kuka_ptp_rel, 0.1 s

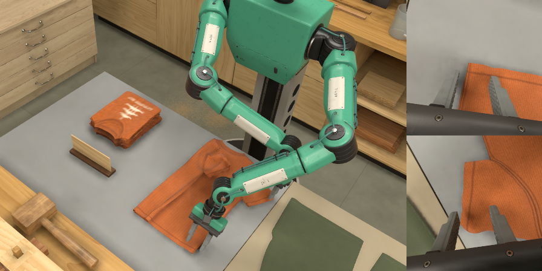R joints 76 -23 -106 68 -110 82 -67, 456 268 43, 20 -9 -98, -29 -96 3, 44. L joints 84 28 -114 74 65 -42 64, 775 189 32, 48 -7 -87, 1 -100 8, 44. Torso joints 675. Base. Camera 1434 567 1304, -60 -36 -72, -58 81 8

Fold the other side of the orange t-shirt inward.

R: PTP_REL {A1 0.13, A2 -0.03, A3 -0.78, A4 0.27, A5 -0.84, A6 -0.75, A7 -1.34}
L: PTP_REL {A1 -0.05, A2 0.03, A3 0.00, A4 -0.01, A5 -0.05, A6 0.05, A7 0.00}
